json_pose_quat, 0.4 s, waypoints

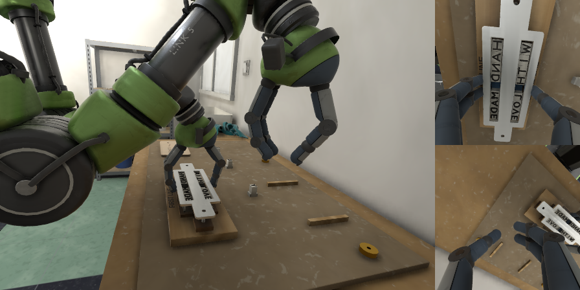R 550 -222 1000, 0 0 -100, -67 74 0, 21, tips 0 -19 145, 12 19 146, -12 18 146. L 464 -23 863, 0 0 -100, 100 0 0, 74, tips 0 46 145, 12 -46 147, -12 -46 147. Base. Camera 379 -472 1080, 28 92 -27, 96 -27 7
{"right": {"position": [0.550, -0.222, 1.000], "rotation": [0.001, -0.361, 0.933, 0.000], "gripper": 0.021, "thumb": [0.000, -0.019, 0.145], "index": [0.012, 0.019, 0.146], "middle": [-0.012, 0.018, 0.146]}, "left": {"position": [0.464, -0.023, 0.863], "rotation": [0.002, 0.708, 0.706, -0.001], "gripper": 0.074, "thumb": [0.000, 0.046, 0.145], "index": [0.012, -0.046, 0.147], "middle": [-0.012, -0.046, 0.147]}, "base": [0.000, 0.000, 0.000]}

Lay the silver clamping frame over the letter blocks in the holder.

{"right": {"rotation": [-0.001, -0.363, 0.932, 0.000]}, "left": {"position": [0.464, -0.024, 0.859], "rotation": [0.002, 0.711, 0.703, -0.001], "gripper": 0.060, "thumb": [0.000, 0.028, 0.143], "index": [0.012, -0.030, 0.146], "middle": [-0.012, -0.031, 0.145]}}
